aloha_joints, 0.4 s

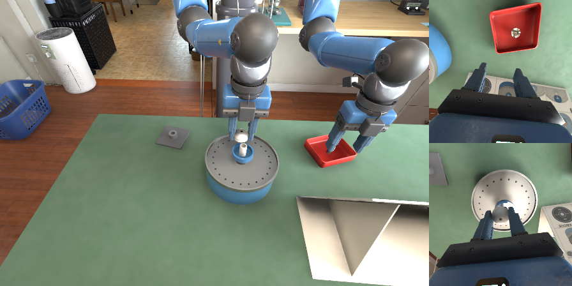R joints -26 27 83 0 -111 26, 539 6 156, -1 0 -100, 0 100 0, 35. L joints 7 17 93 0 -110 -8, 529 273 119, 0 -1 -100, 1 100 -1, 60. Torso joints 764. Base. Camera 915 -42 524, -68 -3 -73, -5 100 1
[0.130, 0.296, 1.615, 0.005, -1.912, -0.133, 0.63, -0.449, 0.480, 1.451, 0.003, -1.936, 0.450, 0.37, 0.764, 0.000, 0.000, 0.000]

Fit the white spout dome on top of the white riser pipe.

[0.130, 0.296, 1.616, 0.006, -1.913, -0.134, 0.63, -0.453, 0.516, 1.367, 0.004, -1.883, 0.454, 0.01, 0.764, 0.000, 0.000, 0.000]
